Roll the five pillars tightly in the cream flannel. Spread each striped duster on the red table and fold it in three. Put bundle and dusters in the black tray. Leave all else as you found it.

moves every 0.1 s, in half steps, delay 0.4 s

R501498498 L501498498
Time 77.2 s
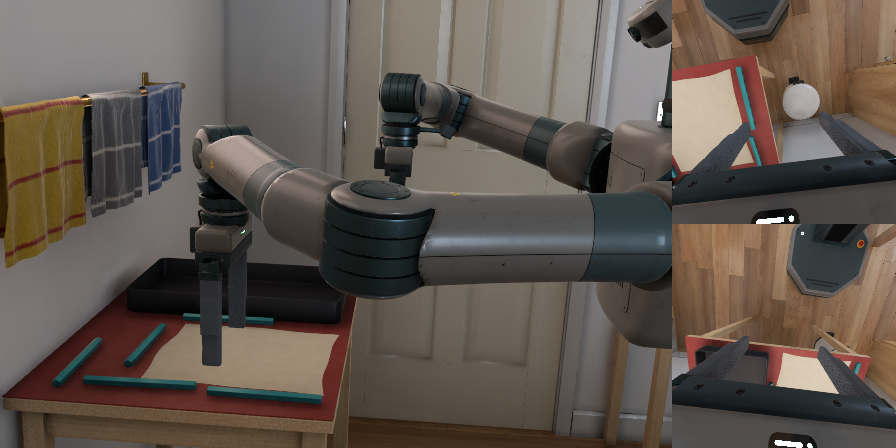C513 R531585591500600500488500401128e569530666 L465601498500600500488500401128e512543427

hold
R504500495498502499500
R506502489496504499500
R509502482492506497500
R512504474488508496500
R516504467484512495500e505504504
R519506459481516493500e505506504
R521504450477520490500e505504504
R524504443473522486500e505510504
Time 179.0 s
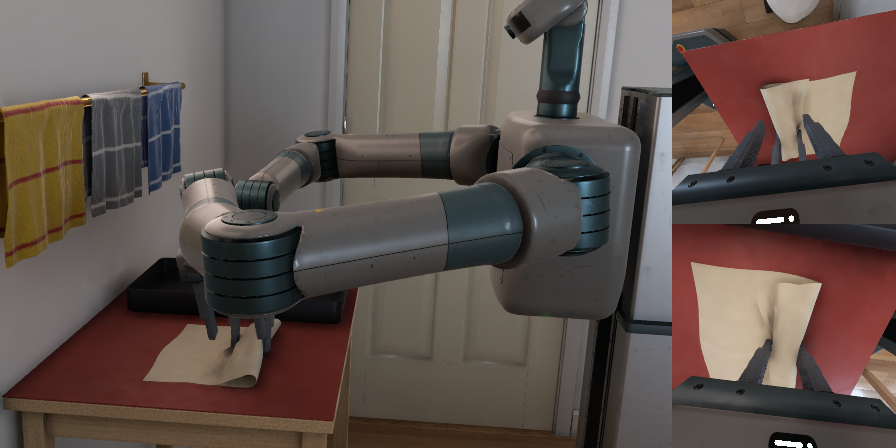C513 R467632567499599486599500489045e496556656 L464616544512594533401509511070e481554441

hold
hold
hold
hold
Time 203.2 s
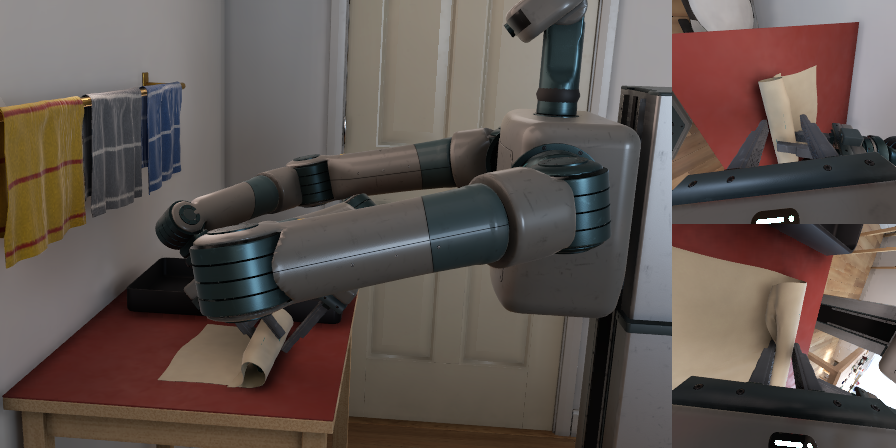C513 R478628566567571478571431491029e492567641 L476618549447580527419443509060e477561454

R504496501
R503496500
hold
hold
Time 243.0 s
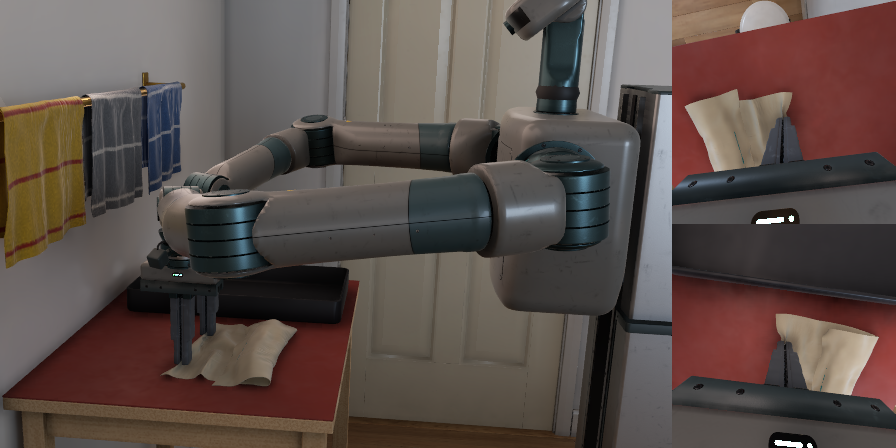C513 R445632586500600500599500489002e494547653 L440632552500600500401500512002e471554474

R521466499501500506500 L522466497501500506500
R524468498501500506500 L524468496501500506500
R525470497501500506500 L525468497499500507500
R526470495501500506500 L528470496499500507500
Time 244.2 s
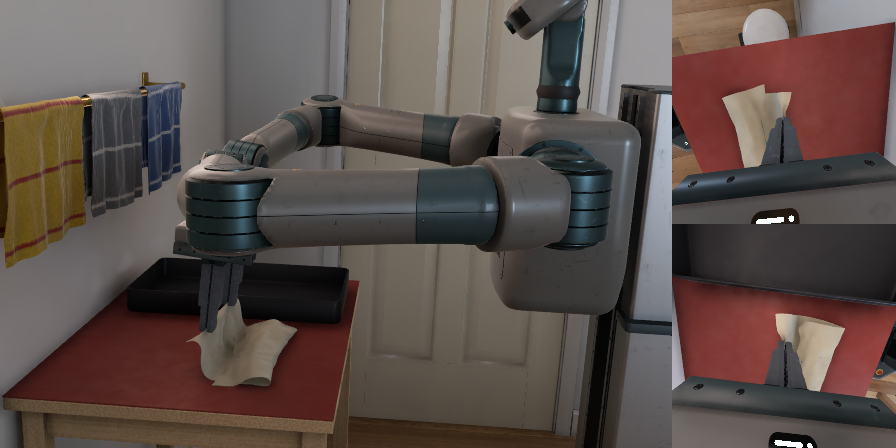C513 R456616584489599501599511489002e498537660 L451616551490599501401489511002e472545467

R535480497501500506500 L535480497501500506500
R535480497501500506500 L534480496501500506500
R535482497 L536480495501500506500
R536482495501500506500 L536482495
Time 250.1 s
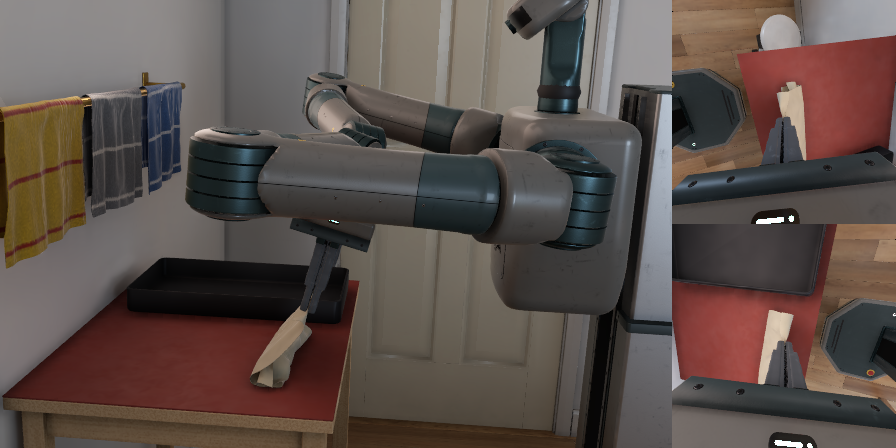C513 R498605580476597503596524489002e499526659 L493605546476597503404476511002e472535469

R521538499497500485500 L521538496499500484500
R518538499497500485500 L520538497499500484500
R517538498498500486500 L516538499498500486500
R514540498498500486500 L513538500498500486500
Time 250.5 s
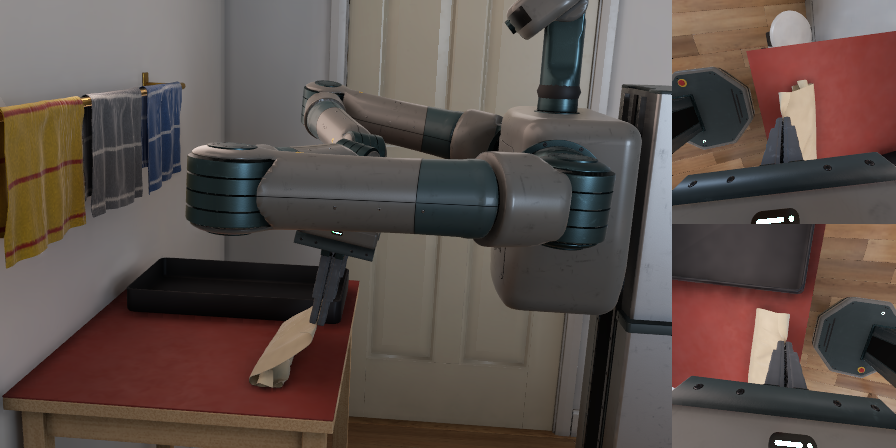C513 R502610579483598502598518489002e498530659 L497611545483598502402483511002e472540469

R510540497499500489500 L508540499499500489500
R506540499500500490500 L507540498499500492500
R503540500499500492500 L501540498501500493500
R500538500501500493500 L500538500501500493500
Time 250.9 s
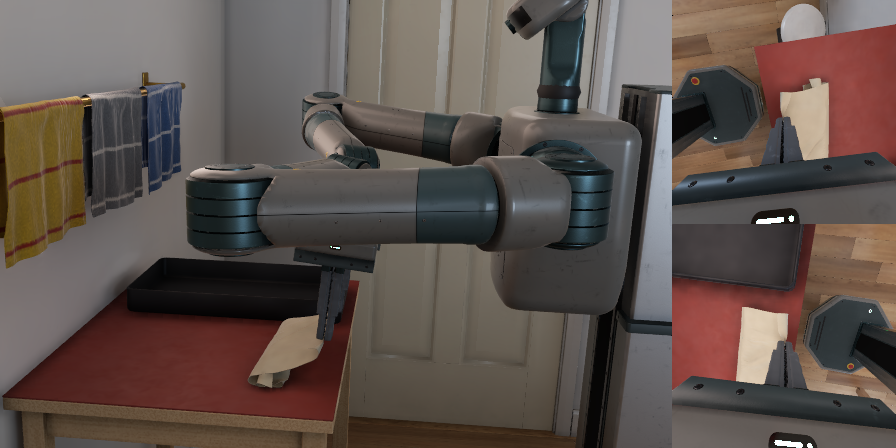C513 R505617579491600501599509489002e498536661 L500617545492600501401492511002e472546467

R494536501 L493536499
R487534500 L489534501500500497500
R486528502 L487528500
R489520501 L487520500
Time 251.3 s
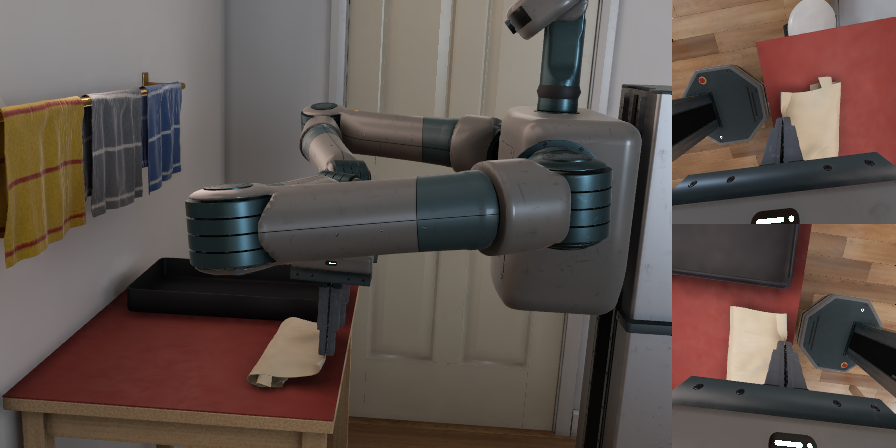C513 R506625579498600500599502489002e498543661 L501625545498600500401498511002e473553466

R492510501
R497504500 L497504500
hold
hold
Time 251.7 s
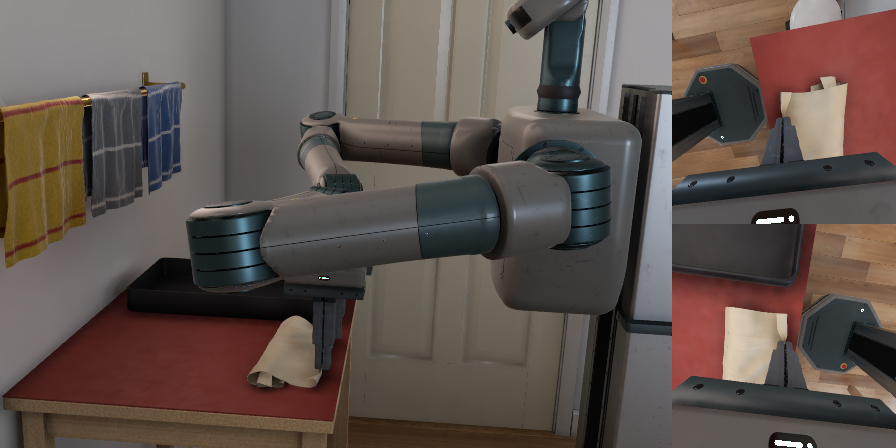C513 R504630579500600500599500489002e498547661 L499630545500600500401500512002e473556465

hold
R501498498498500499510
hold
hold
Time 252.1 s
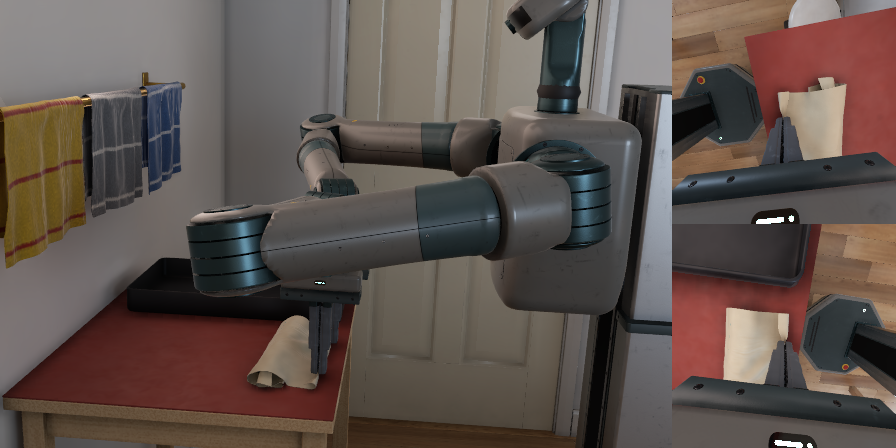C513 R503631579500600500599500489002e499548661 L498632545500600500401500511002e473557465

hold
R506498499502500501504
R511498499
R518498499500500500504
R524496498
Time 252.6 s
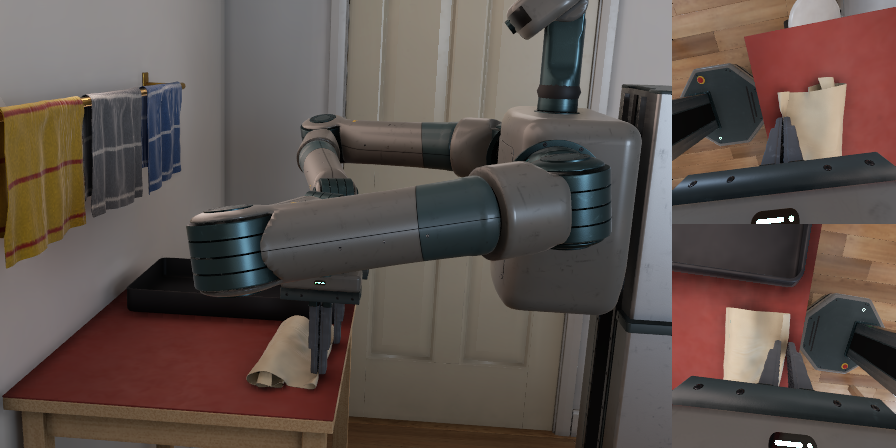C513 R503631579500600500599500489012e499548662 L498632545500600500401500511002e473557465

R527490498500500500504
R528484496e495484496
R521478496500500500506e497480498
R510472497497500500500
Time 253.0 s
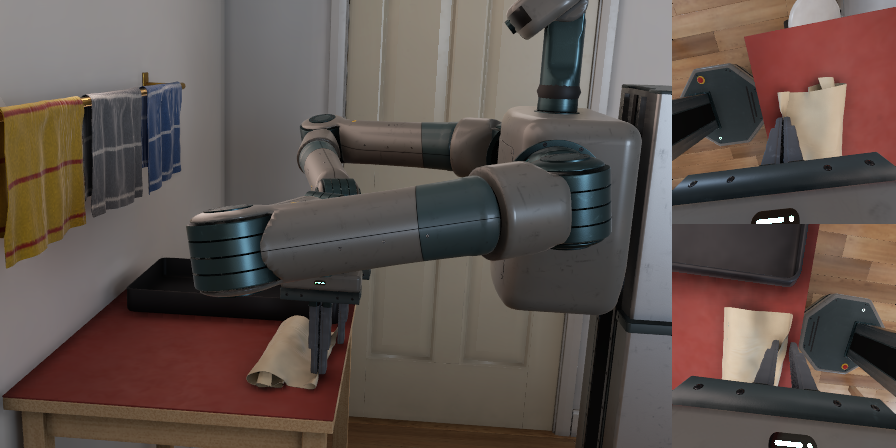C513 R505631579500600500599500489020e499548661 L498632545500600500401500512002e473557465

R497466498496500499512
R488458499494500501500
R481456498494500501509
R474460498493500502500
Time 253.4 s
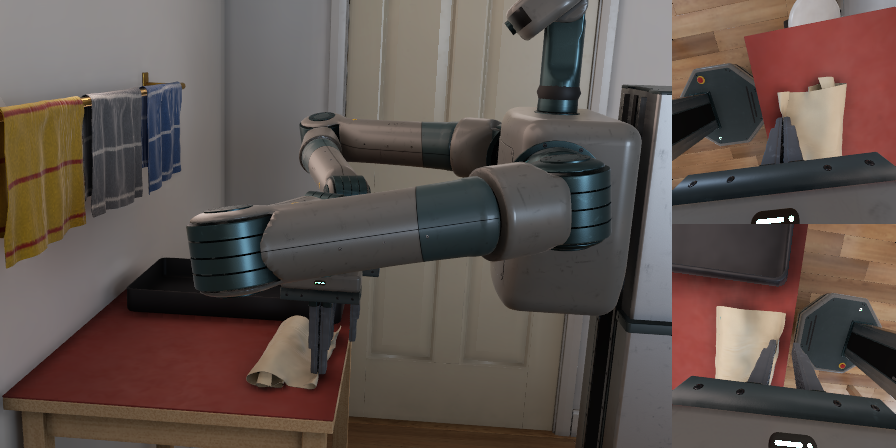C513 R508629578500600500599500488030e498546661 L498632545500600500401500512002e473557465

R468468496492500501506
R459478494492502501500
R453486492493502499505
R449494491494502501500
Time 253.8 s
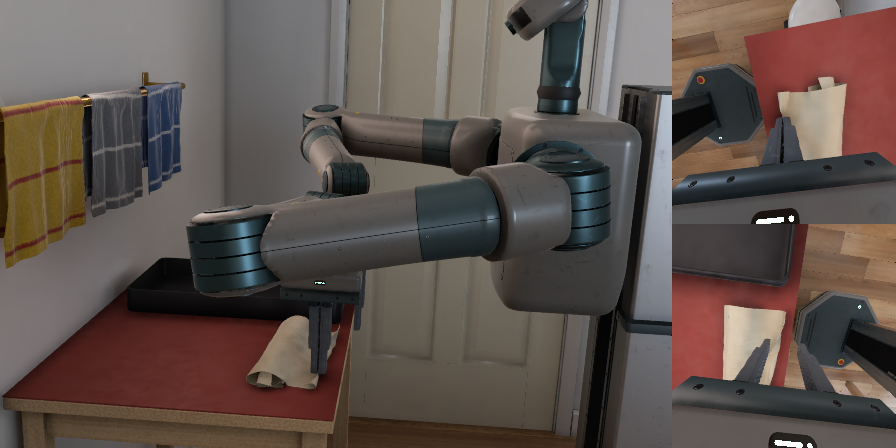C513 R507623578500600497599500488051e499542663 L498631545500600500401500512002e473557465

R446500491494502501505
R445502490493504502500
R442502490493504502505
R442502490493504502500
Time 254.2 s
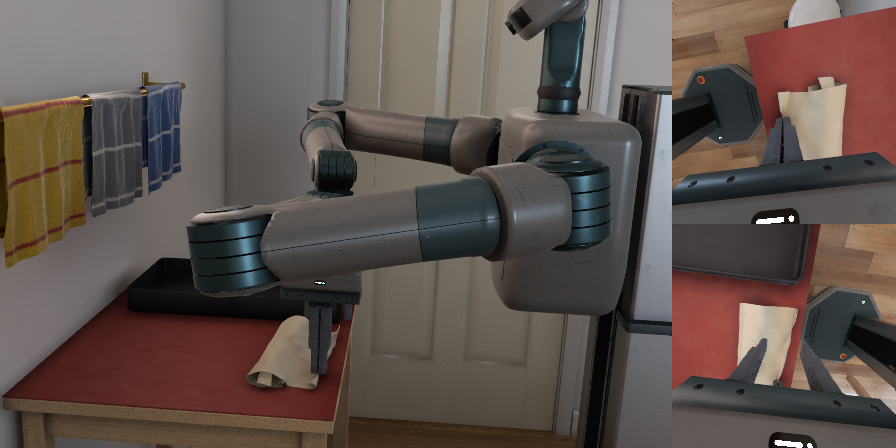C513 R499619577499600492599500488062e501540666 L498631545500600500401500511002e473557465

R449502491
R459502494496502502500
R474502495
L503498500
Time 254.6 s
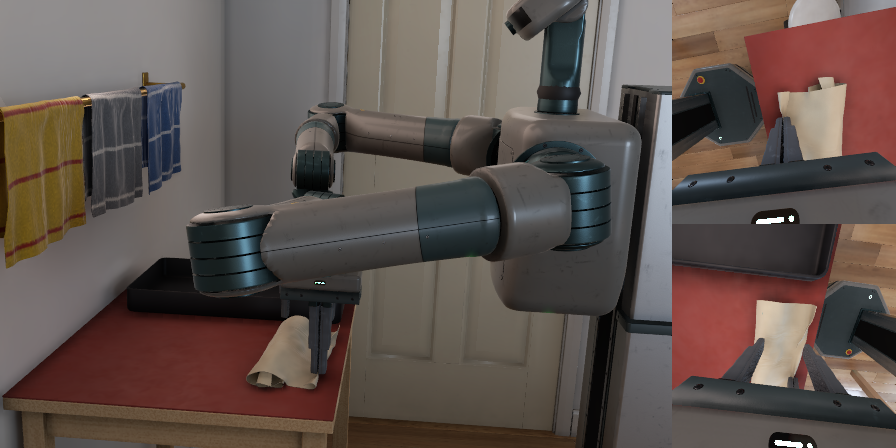C513 R491619576499599489599500486072e502541666 L498631545500600500401500511002e473557465

R494500498499500502503
R498498499
hold
hold
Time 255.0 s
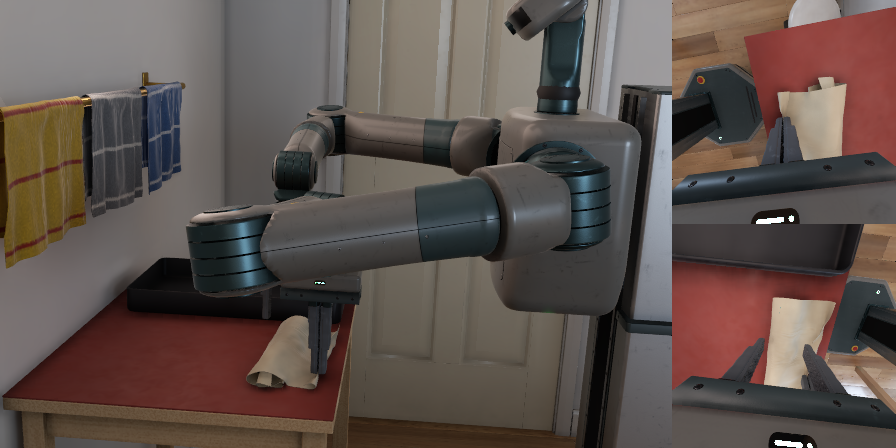C513 R483620575498599487599500485072e501543666 L498632545500600500401500512002e473557465

hold
hold
hold
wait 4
R503504500 L501498498500500500507
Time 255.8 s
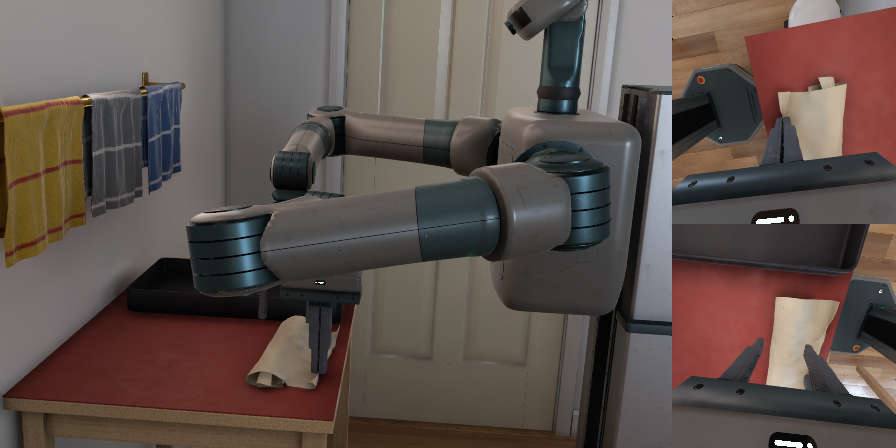C513 R482620575498599486599500485075e501543666 L498631545500600500401500512002e473557465

R503510500
R503518500
R503522500e498510496
R504526498
R504528498 L502500501
R504528498 L497502500
R503528500 L492504501
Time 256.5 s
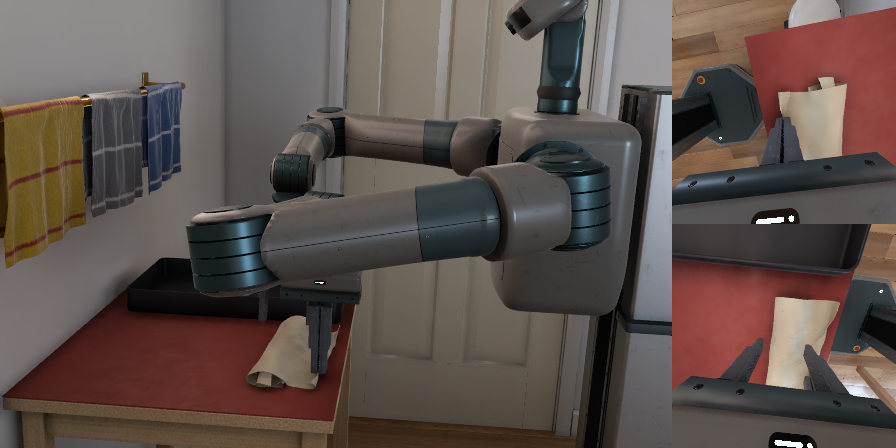C513 R482622575498599486599500485075e501544666 L498631545500600500401500512002e473557465

R503528500 L492504501
R503526500 L494504501500500500510
R503522500
R503516500500500500497 L503498500500500500504
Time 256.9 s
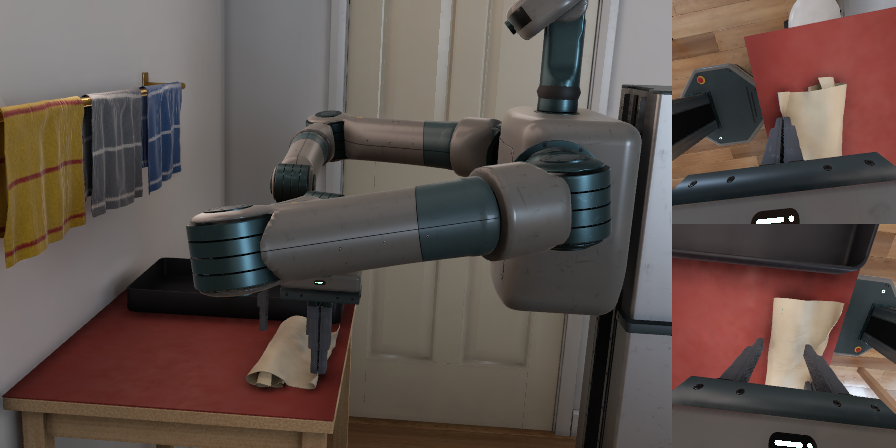C513 R483626575498599486599500485075e501546666 L498632545500600500401500512002e473557465

R500510500 L511498499
R498504499500500500497 L518498496500500500504
R496500499 L525498497
R496498499500500500497 L531496496500500500504
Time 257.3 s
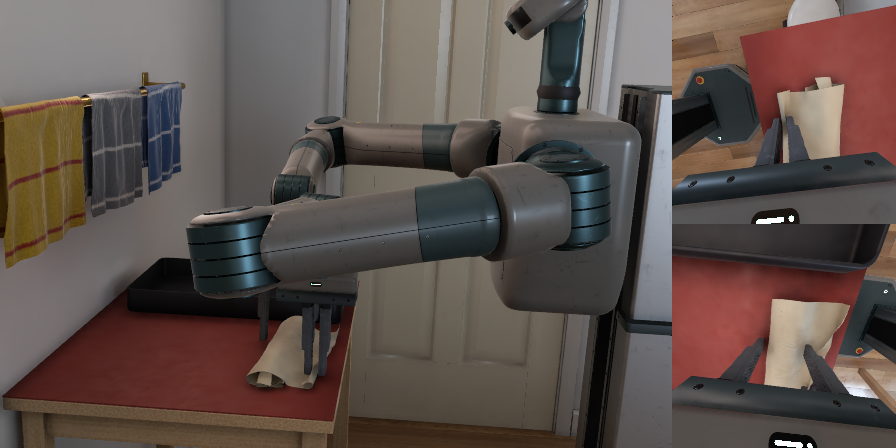C513 R483631575498599486599500485075e501550665 L496632545500600500401500512016e473558464

R497498500 L534488496
R497498500500500500497 L532482497500500500506
L520474497502500501500e498480503
R500498500499500502497 L507468501503500500511
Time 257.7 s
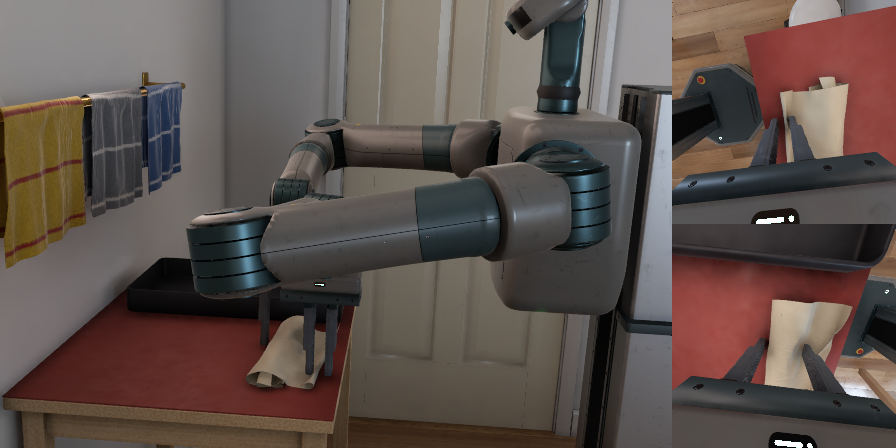C513 R482633575498599486599500485069e501550665 L499632545500600500401500511020e473558465

L494460501506500499500
R500498500502500501497 L488452503506500499510
L481452505506500499500
L475456509507500498506
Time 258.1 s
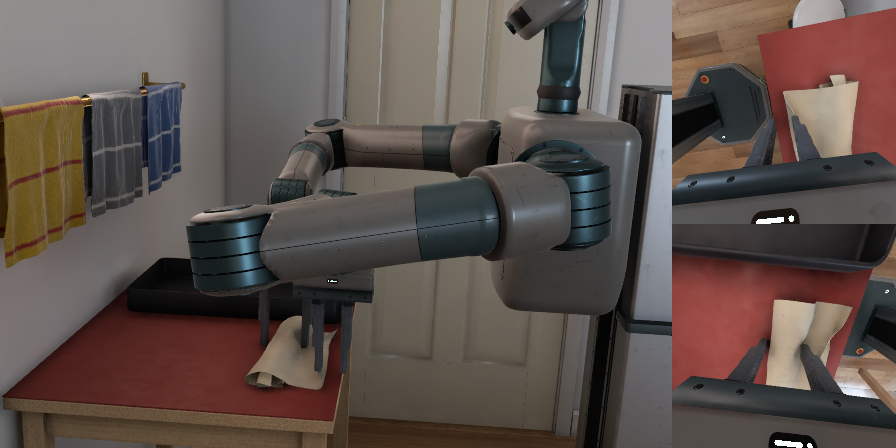C513 R482632575498599486599499485060e501551665 L503629545500600501401500512041e473556466

R503500500500500500500 L464470510508500499500
L456486514508502499505
L449496516507502501500
L447502517506504499506
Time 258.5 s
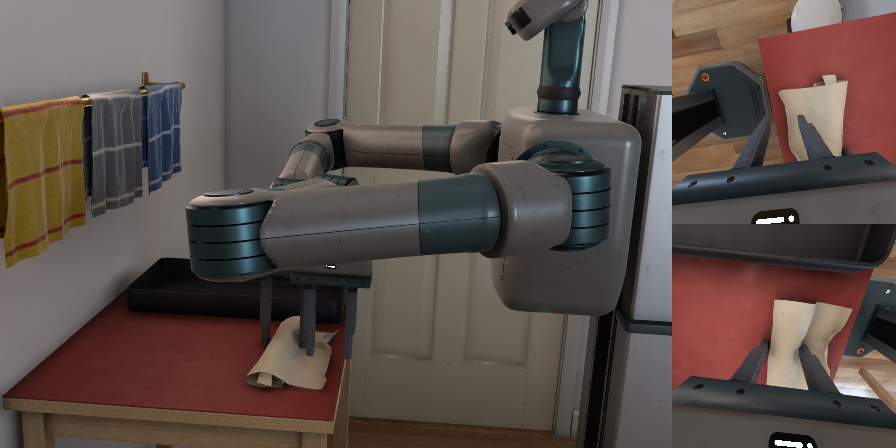C513 R481632575498599486599500485058e501550665 L502623545500600503401500512051e473552464

L445504518507504501500
L445504518507502501505
L445506518507502501500
L449508516507502501500
